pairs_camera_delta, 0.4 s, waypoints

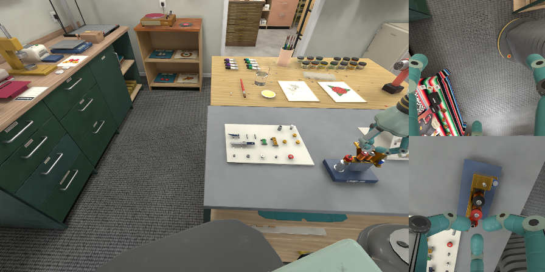R 533 38 557, 0 71 71, -35 66 -66, 19, tips 0 -18 133, 15 8 132, -15 9 133. L -519 63 174, 0 71 71, 95 -22 22, 142, tips 0 82 147, 71 -41 147, -71 -41 147. Base. Head -18 45. Camera 566, 0 -71 -71

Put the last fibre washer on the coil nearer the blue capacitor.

R: position x=-3 y=-7 z=-4 rotation rx=-0.1 ry=+0.0 rz=+0.0 grip=+1 index index_x=+1 index_y=+1 index_z=+0 middle middle_x=+0 middle_y=+0 middle_z=+0 | L: position x=+0 y=+0 z=+0 rotation rx=+0.1 ry=+0.0 rz=+0.0 | base forward=+0 left=+0 turn_left=+0.0 | head pan=+0.1 tilt=+0.0
